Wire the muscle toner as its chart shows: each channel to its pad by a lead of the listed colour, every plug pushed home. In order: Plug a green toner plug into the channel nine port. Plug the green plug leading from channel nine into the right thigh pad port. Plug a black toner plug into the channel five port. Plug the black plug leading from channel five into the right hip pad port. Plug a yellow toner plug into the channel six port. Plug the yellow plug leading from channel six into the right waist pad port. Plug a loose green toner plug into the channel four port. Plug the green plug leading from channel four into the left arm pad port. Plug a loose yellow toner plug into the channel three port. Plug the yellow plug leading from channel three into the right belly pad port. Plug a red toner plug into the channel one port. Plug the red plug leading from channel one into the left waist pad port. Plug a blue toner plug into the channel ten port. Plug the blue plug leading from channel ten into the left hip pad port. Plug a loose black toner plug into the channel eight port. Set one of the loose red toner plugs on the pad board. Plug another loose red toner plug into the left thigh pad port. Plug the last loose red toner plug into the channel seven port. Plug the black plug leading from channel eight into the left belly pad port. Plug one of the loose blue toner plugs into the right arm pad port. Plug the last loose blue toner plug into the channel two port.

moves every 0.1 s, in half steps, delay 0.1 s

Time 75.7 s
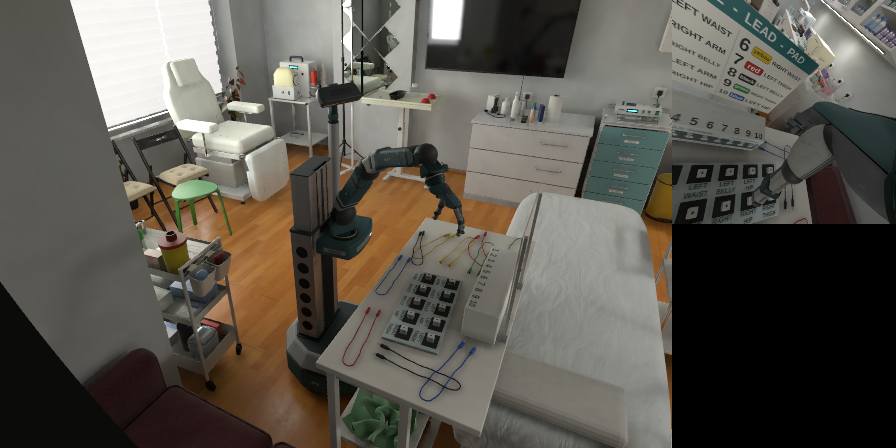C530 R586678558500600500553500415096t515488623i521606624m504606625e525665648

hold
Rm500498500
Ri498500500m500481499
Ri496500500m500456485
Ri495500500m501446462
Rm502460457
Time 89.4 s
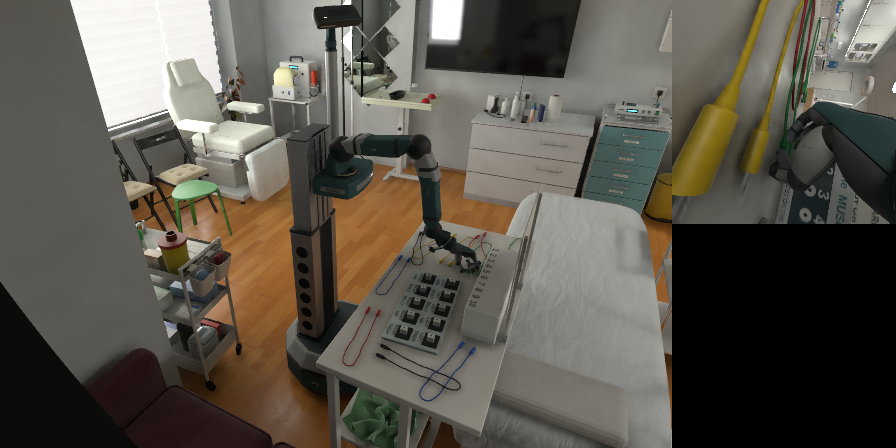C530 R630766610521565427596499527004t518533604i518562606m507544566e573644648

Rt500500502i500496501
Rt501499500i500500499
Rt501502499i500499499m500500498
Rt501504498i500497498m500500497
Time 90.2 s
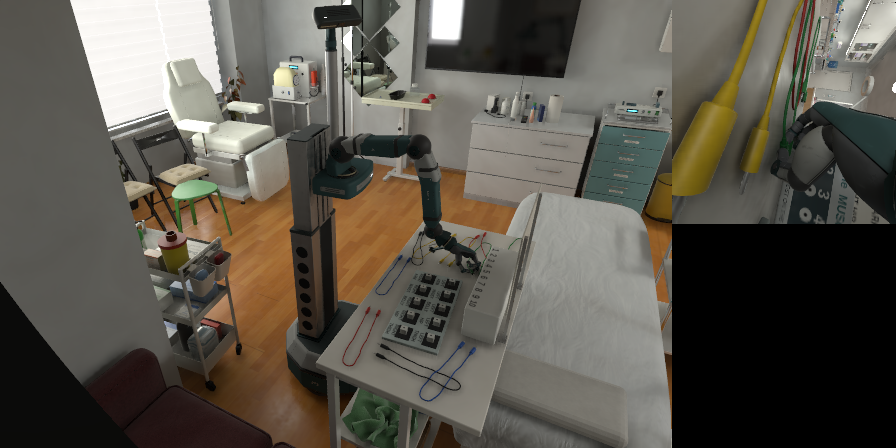C530 R630766609521565427596499527001t517535605i518560606m507544570e573643648

R498472499m500500497
R500460500m500500497
R500460500t501502499i500498500m500500497
R500476500t501501499i500499500m500501498
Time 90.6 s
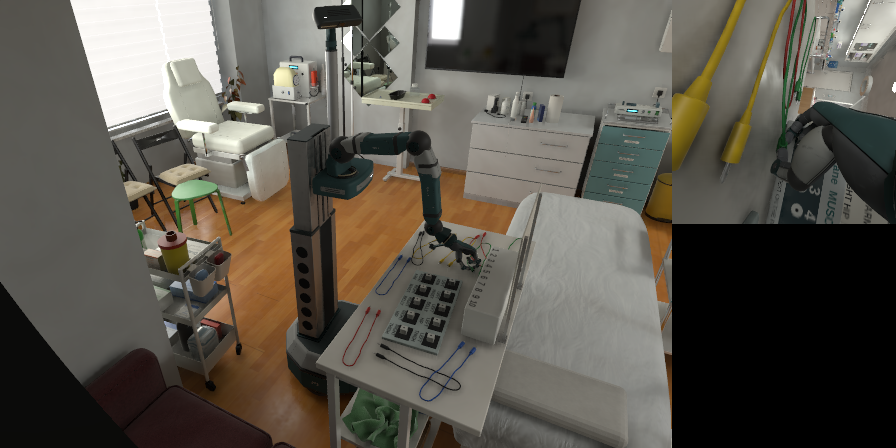C530 R630760609521565427596500527001t517536606i519559607m507544566e572637648

R500492500m500501500
Rm500500501
R500500500
hold
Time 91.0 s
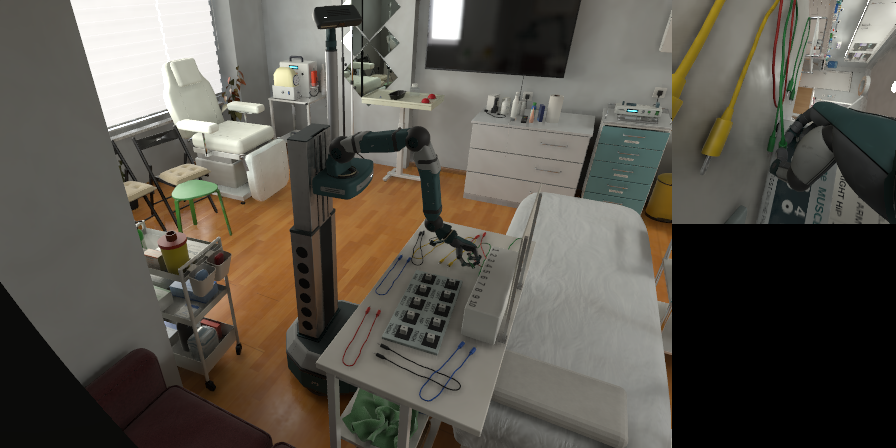C530 R630758609521565427596500527001t518535605i519560607m507544566e572636649

hold
hold
R485478497500502500500
R466454492500504500500t500504498i500497499
R446442485500508500500t500505498i500495499m500500499
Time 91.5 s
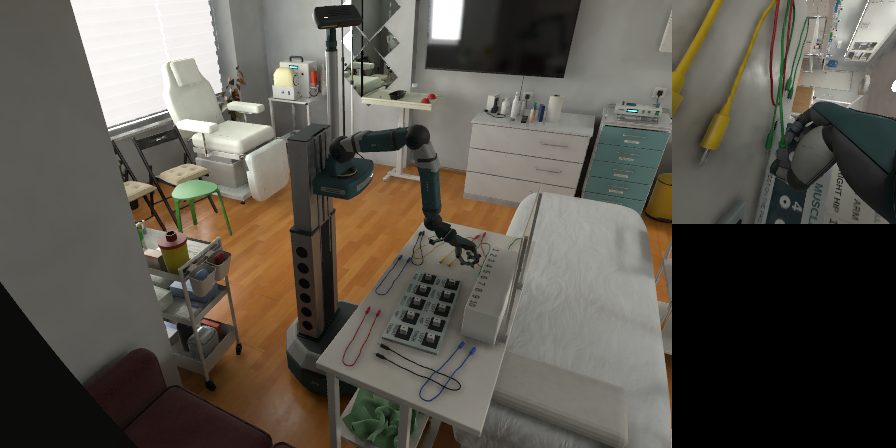C530 R627754609520565427597500526001t518535605i518559607m507544566e570631648

R431442479500510500500t501507497i501494498m500500498
R417448471500514500500t501508497i501493497m500501498
R406454466500516500500t501509496i501492496
R399456465500518500500t502510494i502491495m500500499
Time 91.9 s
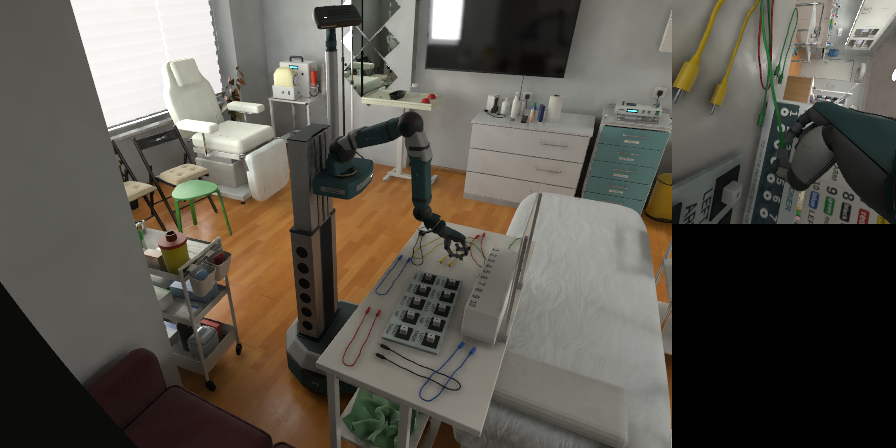C530 R610742604513566426599500517001t518536606i518559608m507545564e561618645

R397456468500518500500t502511493i502490494m500500499
R396458473499518502500t502512493i502489494
R398456477500518503500t501513493
R397450481502520504500
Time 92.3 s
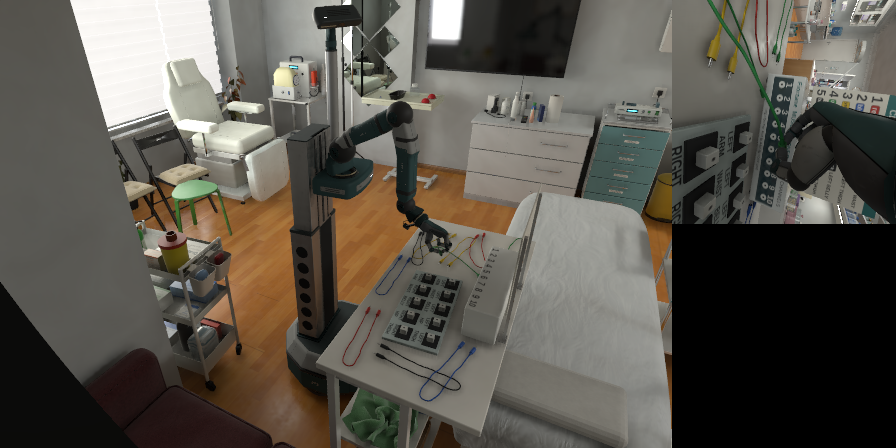C530 R588733599503566425600500504001t518536606i518559607m507545563e550608642

R401442486505520506500
R407432488510518510500
R412424492515518513500
R416420495520516517500
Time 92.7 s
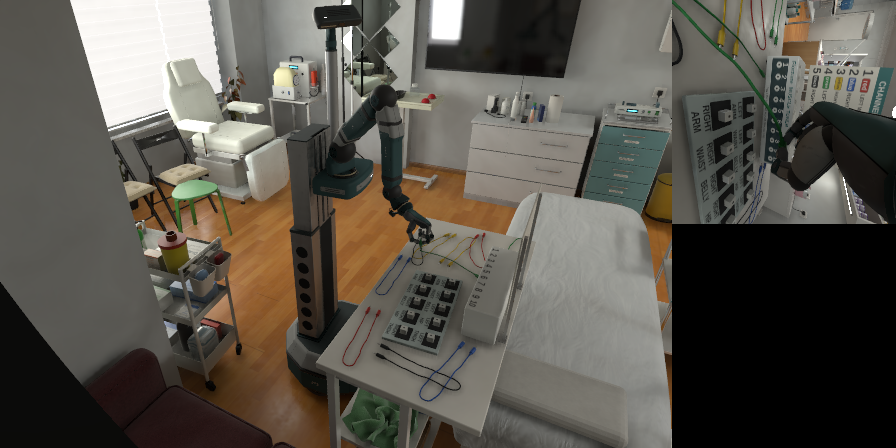C530 R568719598489571430599506491001t517536606i518559608m507545563e533591649

R421416499521516518500
R423414500523516517500
R426416503523516517500
R431420506524514515500
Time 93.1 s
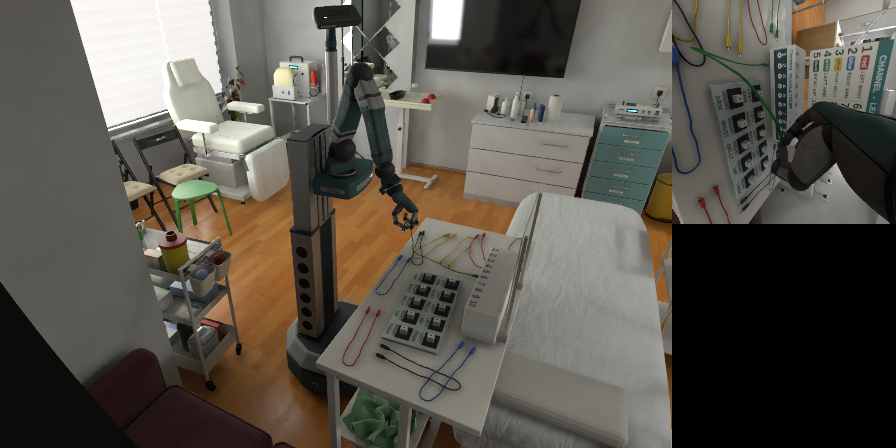C530 R552702599473578444596520482001t517536606i518559608m507545563e513577669

R438428506522514514500
R452442504517512510500
R464460501511508508500
R481478499506504505500
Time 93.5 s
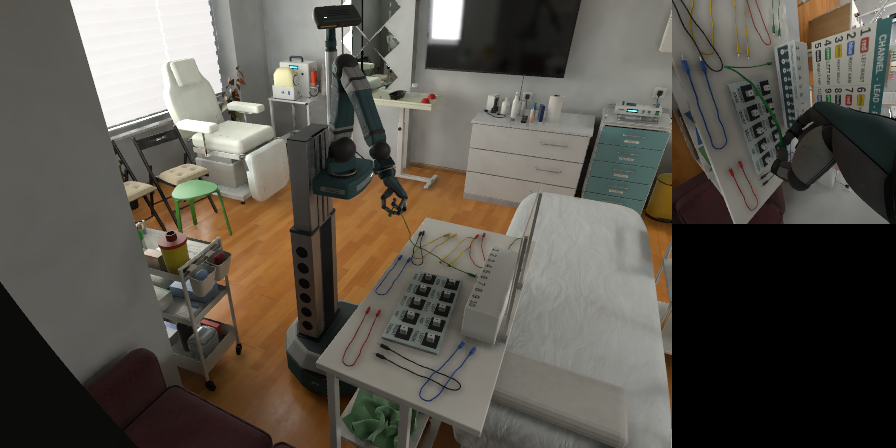C530 R542690602464582456593530478001t517536606i518559608m507545563e504574683

R491492498t502511494i502490495
Rt502507496i501493497
Rt502505497i501495497
hold
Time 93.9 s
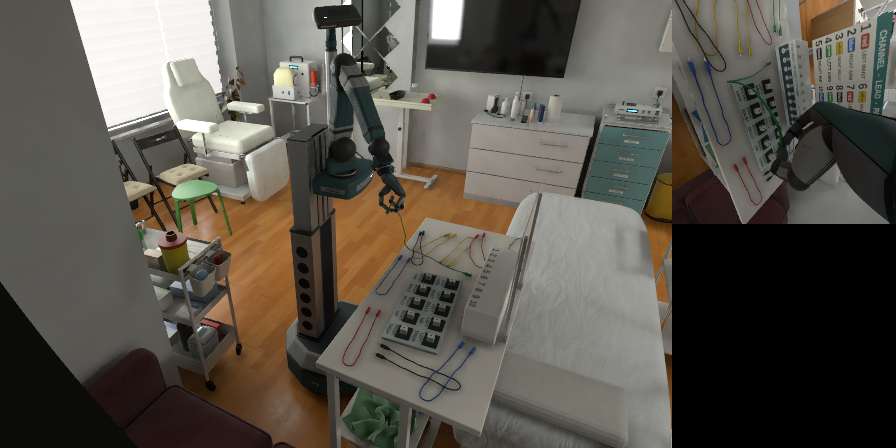C530 R541689602462582457593531478001t518536606i518559608m507545563e503574683

Rt501506497i501495498
hold
hold
hold
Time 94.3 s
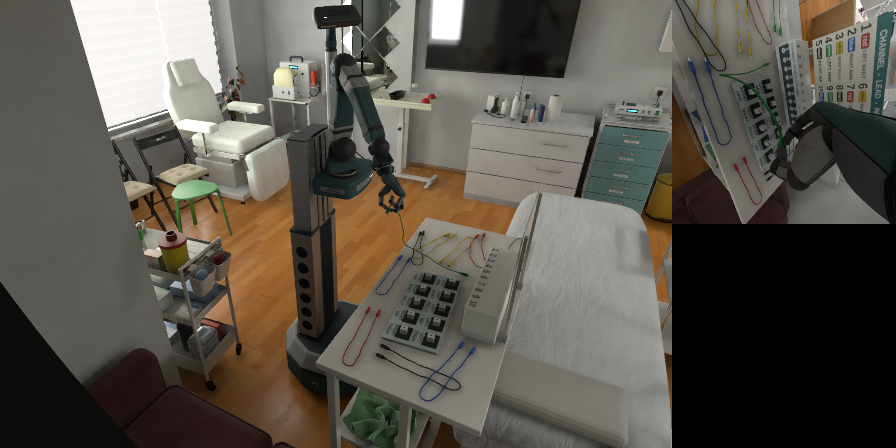C530 R540689602462582457593531478001t518536606i518559608m507545563e503574683

hold
hold
hold
hold
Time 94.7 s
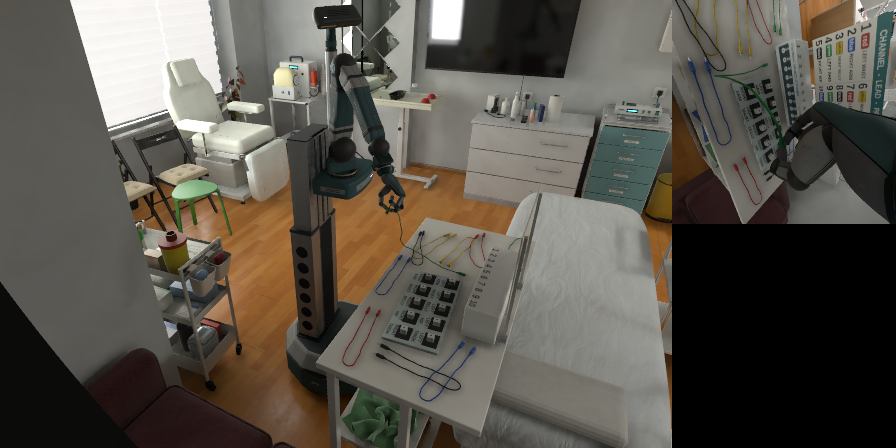C530 R541689602462582457593531478001t518536606i518559608m507545563e503574683

hold
hold
hold
hold
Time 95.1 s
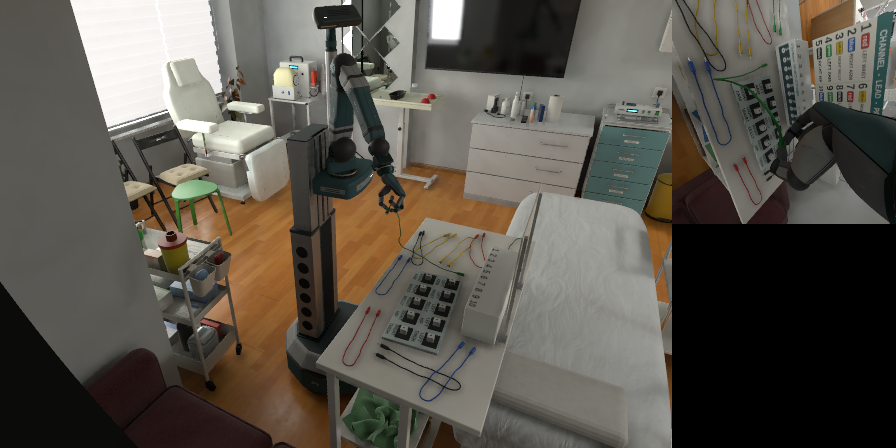C530 R541689602462582457593531478001t518536606i518559608m507545563e503574683

hold
hold
hold
hold
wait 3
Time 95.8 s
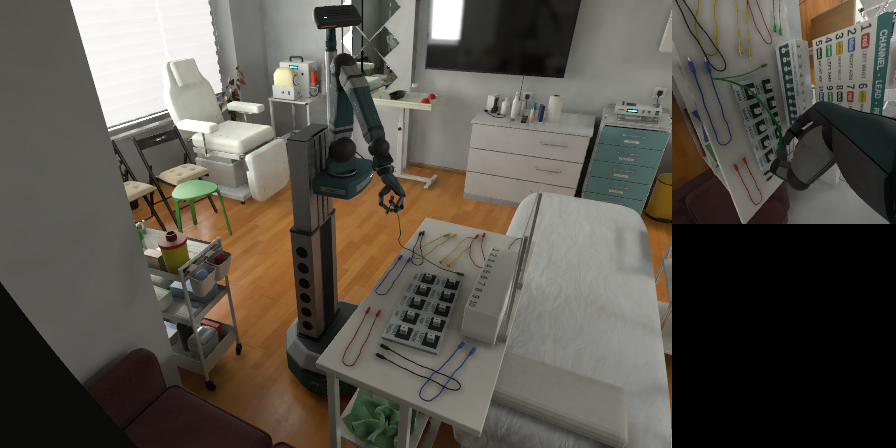C530 R541689602462582457593531478001t518536606i518559608m507545563e503574683

R499480494
R497462488500502500500
R490462470500508500500
R482476454500510500500
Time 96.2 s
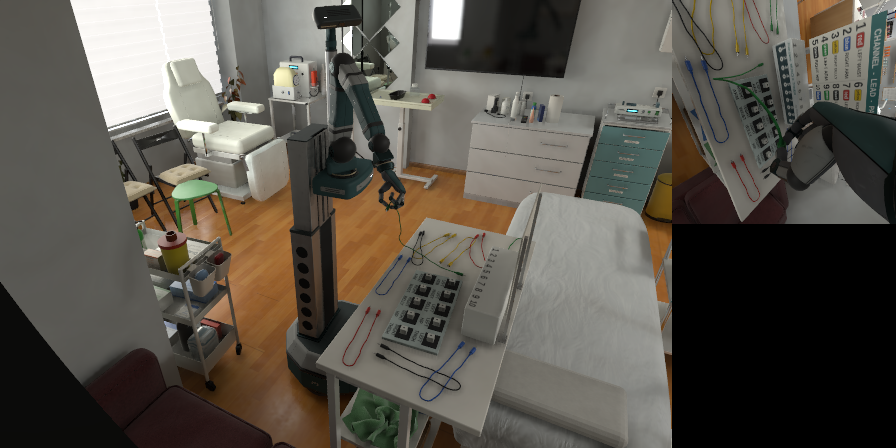C530 R540683599462582458592530475001t518536606i518559608m507545563e502574686

R479484445500512500500
R478484446500512500500t500506497i501494497
R477484453500510500500t500508496i501493496
R480488463500508500500t500509495i501492495
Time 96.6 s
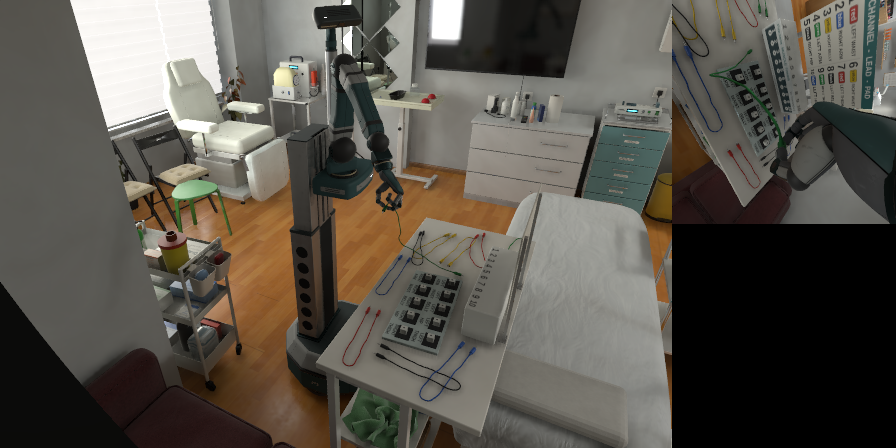C530 R535680588458582462590531468001t518536606i518559608m507545563e504574681

R488494479t501508496i502493496
Rt501505497i501495497
hold
hold
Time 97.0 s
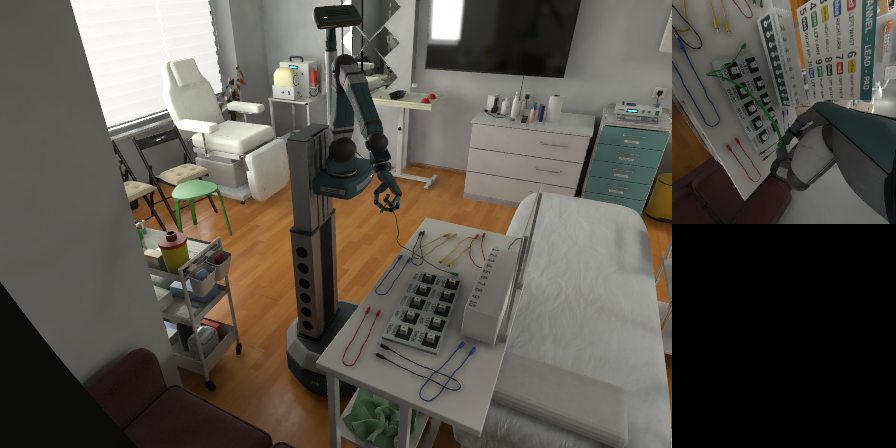C530 R534679586457582463589531466001t518536606i518559608m507545563e504574679

Ri501495498
hold
hold
hold
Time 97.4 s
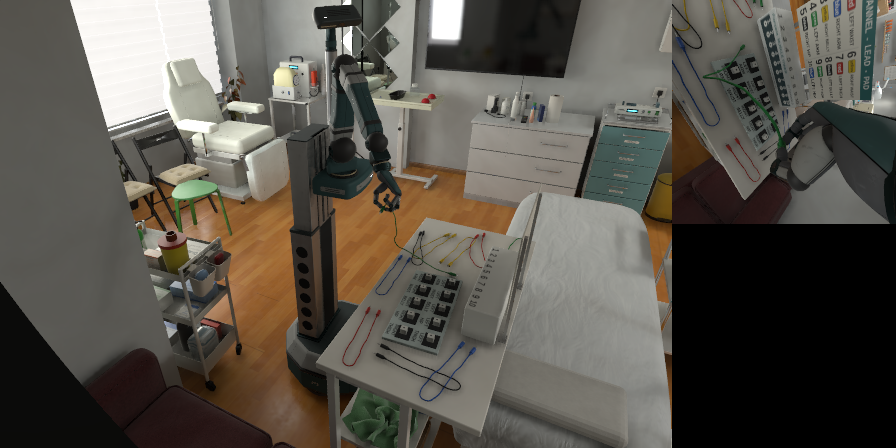C530 R534679586457582462589531466001t518536606i519559608m507545563e504574679

R500500500500500500500
hold
hold
hold
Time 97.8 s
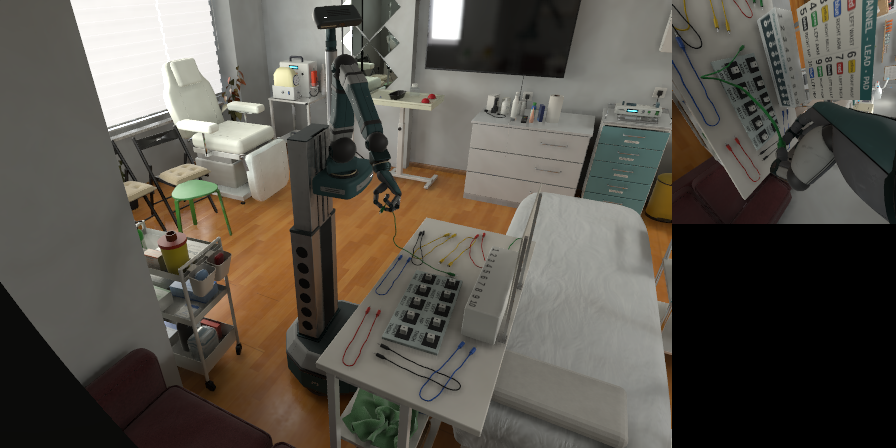C530 R534679586457582462589531466001t518536606i519559608m507545563e504574679

hold
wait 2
R522512487497496498500
R549528471495494496500t500505498i500496498
R578544455492490494500
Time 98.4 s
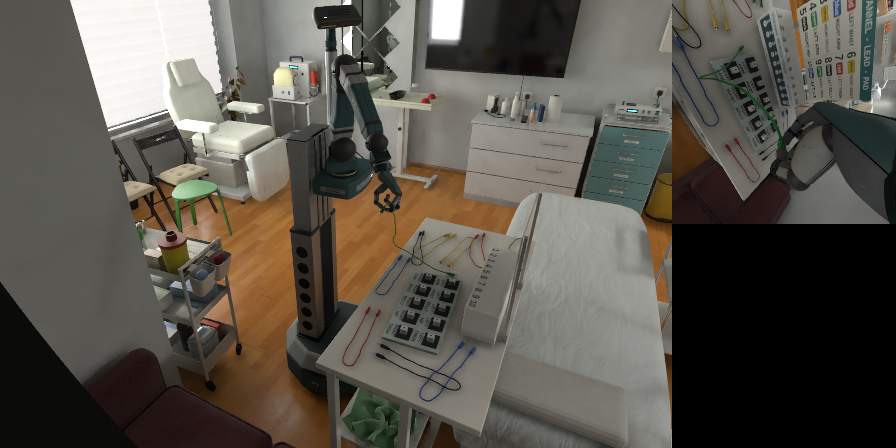C530 R537680584459582460590529467001t518536606i519559608m507545563e506575674

R598554445490488493500
R608560441489488492500
R614562437487488491500t501506497i501495497
R616564437488490489500
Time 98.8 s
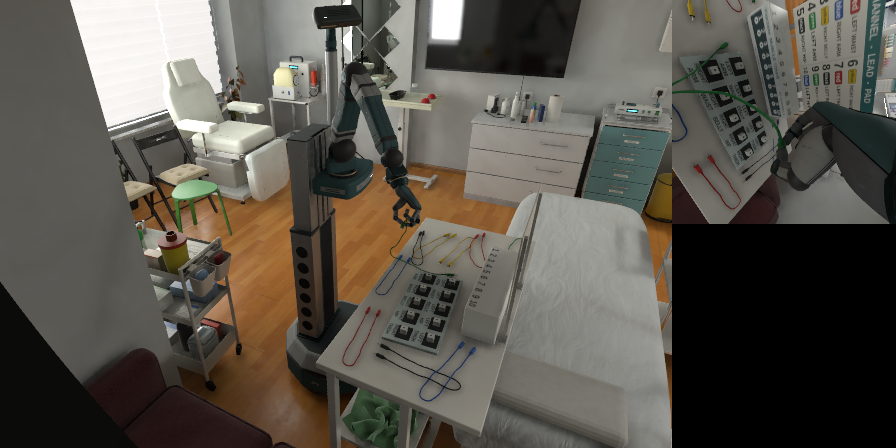C530 R557692571466581452593523473001t517536606i518559608m507545563e518583656

R620564439488490489500i501494497
R620562445488490489500
R622562449488490489500
R623560451490490487500
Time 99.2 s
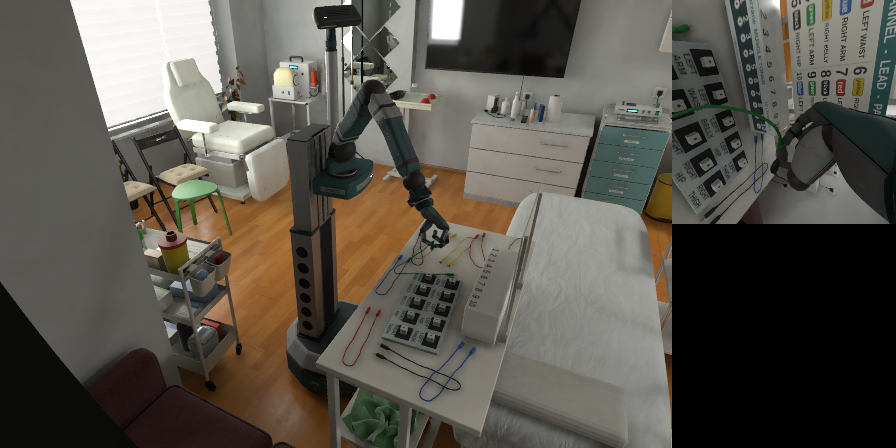C530 R581706557475579445596515478001t518536606i518559608m507545563e533597640

R622558456490492487500
R612554459490492487500
R603552462491494488500
R591550465493494490500
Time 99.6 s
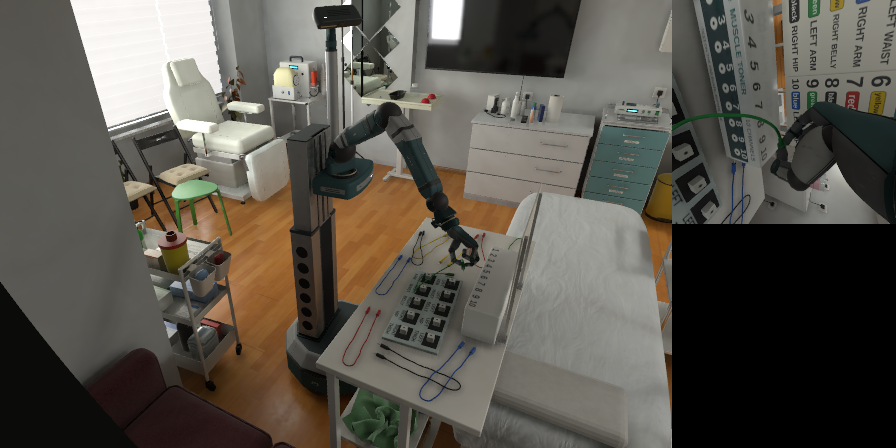C530 R605718547484577438598506483001t518536606i518559608m507545563e546616631

R575548469493496490500
R551548481
R526548492
R511544498
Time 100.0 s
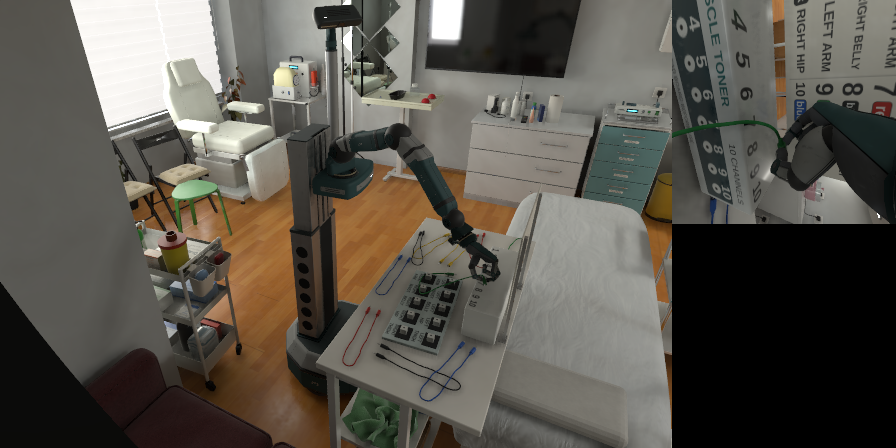C530 R619728541489576436599501485001t518536606i518559608m507545563e552630627

R504538501t501505498i501496498
R502522501t500502499i500499499
Rt500499500i500501500
Rt500496500i499503500
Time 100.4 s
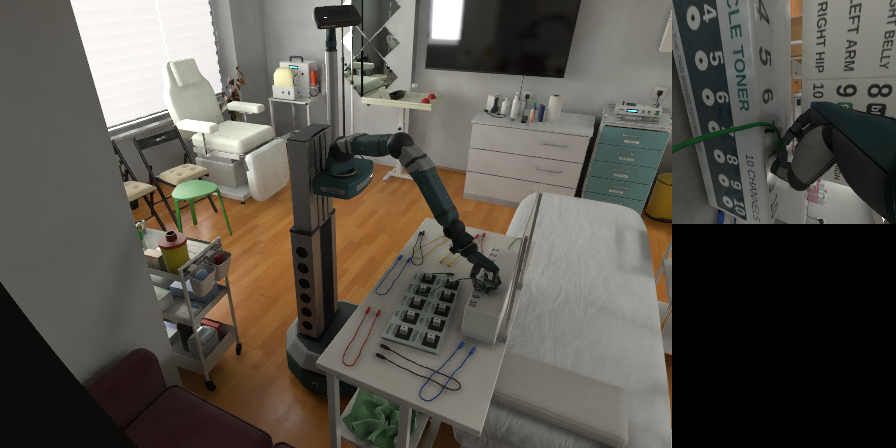C530 R619735541490576435599500485001t517536606i518559608m507545563e553634626

Rt500495501i499504500
hold
Rt500499500
hold
